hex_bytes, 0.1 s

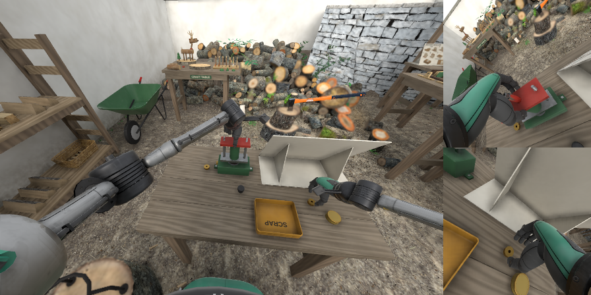R 377 552 312, 0 100 0, 11 0 99, 42, tips 15 18 124, 21 75 125, 4 75 125, -12 76 122, -27 78 110. L 59 418 509, 0 100 0, -10 0 -99, 47, tips 15 -17 124, 24 -80 125, 6 -80 125, -10 -42 56, -22 -42 51. Base. Head 5 40. Camera 610, 0 67 74, 100 0 0

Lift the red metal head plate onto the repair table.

7FA8017F3800800800900800800800800800800800800800800800800800800800800800800800800800A88800800800800800800800800800800800800800800800800800800800800
